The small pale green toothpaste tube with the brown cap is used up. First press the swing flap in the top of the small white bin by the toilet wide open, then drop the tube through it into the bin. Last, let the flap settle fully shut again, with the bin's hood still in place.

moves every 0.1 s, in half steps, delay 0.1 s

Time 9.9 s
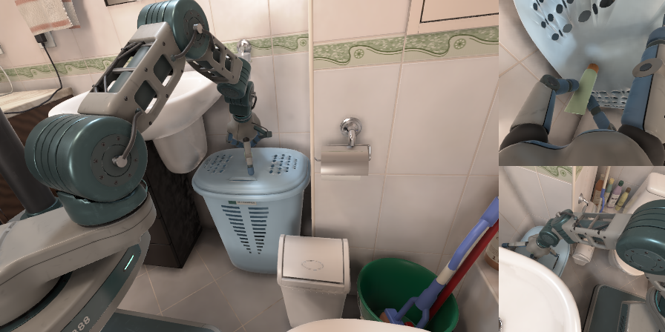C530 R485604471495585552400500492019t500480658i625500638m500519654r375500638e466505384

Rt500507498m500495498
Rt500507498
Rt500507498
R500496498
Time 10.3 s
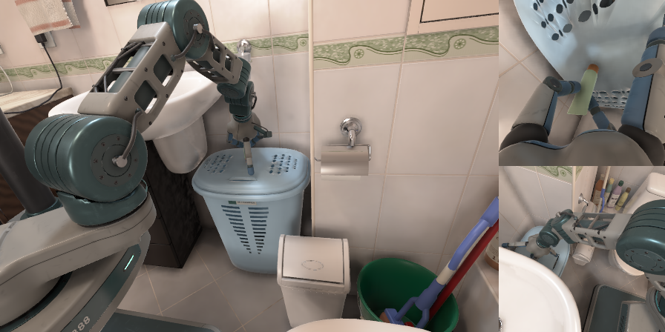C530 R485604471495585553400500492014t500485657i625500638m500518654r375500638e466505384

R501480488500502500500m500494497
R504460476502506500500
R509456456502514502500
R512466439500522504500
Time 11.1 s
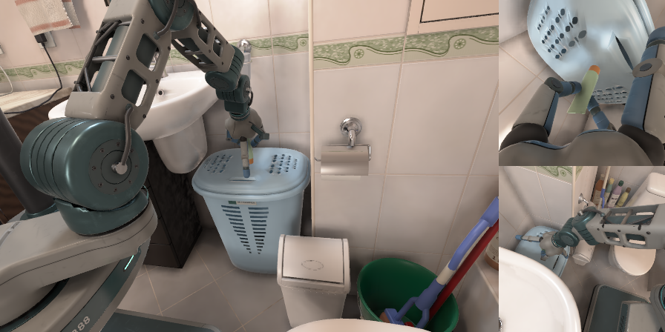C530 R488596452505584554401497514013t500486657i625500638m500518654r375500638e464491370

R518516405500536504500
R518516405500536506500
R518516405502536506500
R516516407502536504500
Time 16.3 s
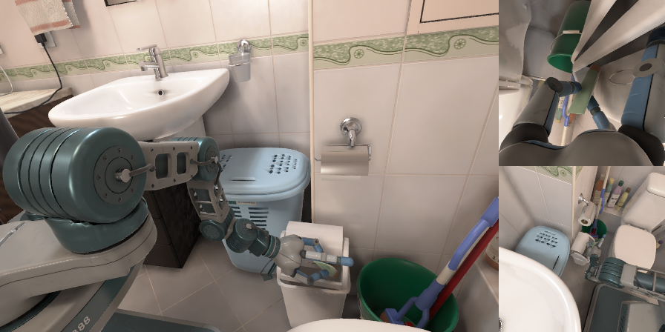C530 R533666380583556497533455583013t500486657i625500638m500518654r375500638e461566378

Rt500504498m500495498
R500498496t500501499m500498499
R501496492t500499500m500501500
R501494488t500497500m500503500
R499490478t500495500m500506500
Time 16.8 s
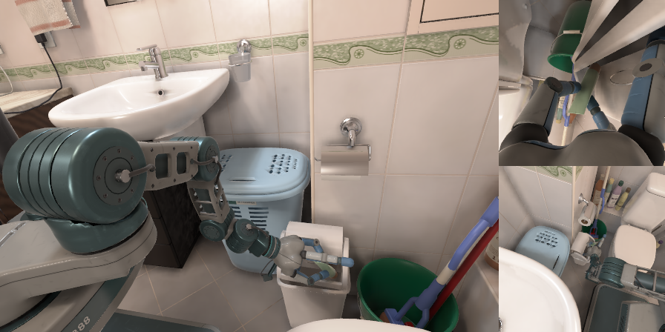C530 R533665380583556497533455583014t500485657i625500638m500518654r375500638e462565377

R496488470t500481500m500520503
R494486466t500475500m500524503
R496486464500502500500t500478500m500518503
R498488468t500488500i501500499
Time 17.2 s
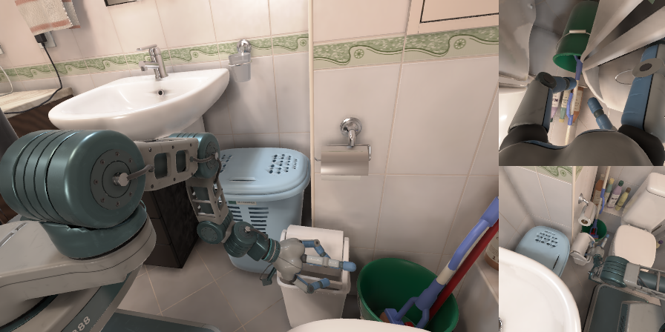C530 R532663374583556497533455583045t500469658i625500638m500534656r375500638e462563376

R500490474i499500500
R499490480
R501490486i499500500
R502484494i501500500
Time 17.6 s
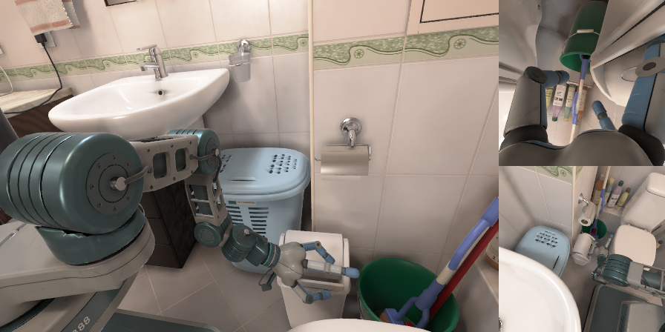C530 R532660368583556497534455583066t500457658i624500638m500542657r375500638e463560375

R502474502i503500498
R500462504i500500501
R500454502i499500501
R500444498
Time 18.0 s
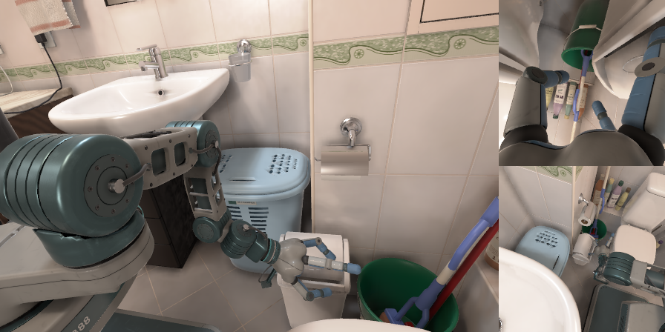C530 R532655368583556497533455583066t500457658i626500637m500542657r375500638e464555376

R498436494500500502500
R494434498495496508500
R492440503491494515500
R485452511488490523500
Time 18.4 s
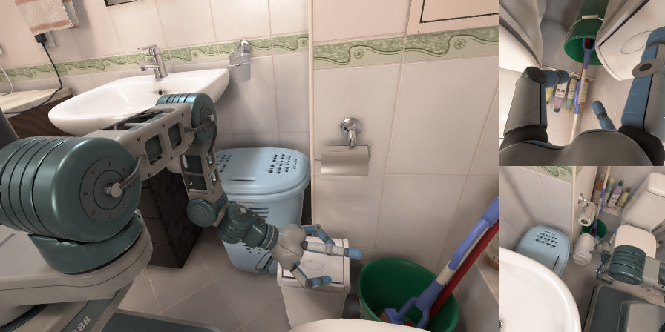C530 R531642367581558498533457584066t500457658i624500638m500542657r375500638e464540376

R481464513488490525500
R477472514488490525500
R477480516488490525500
R481484515489490521500
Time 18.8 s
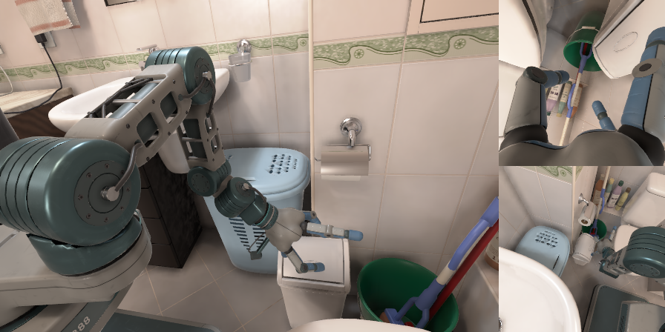C530 R527634370570571498533470589066t500457658i624500638m500543657r375500638e468521372

R483488513491490517500
R485490511493492516500
R489492507495496512500
R496496504498498506500
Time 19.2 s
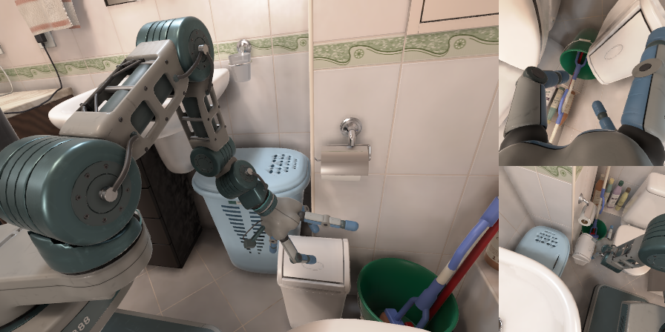C530 R523631372560580497530481593066t500457658i624500638m500543657r375500638e469511369

hold
hold
hold
hold
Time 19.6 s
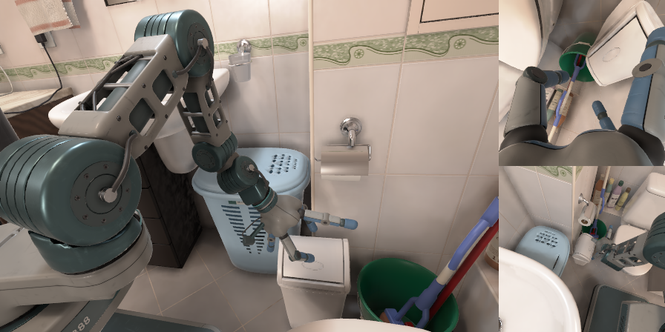C530 R522630373558581497529482594066t500457658i624500638m500543657r375500638e470510368

hold
hold
hold
hold
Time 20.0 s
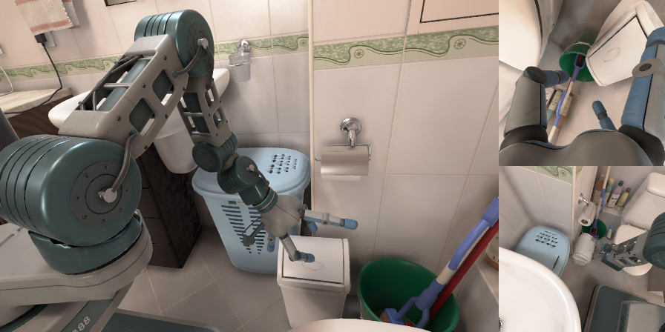C530 R522630373558581497530482594066t500457658i624500638m500543657r375500638e470510368

hold
hold
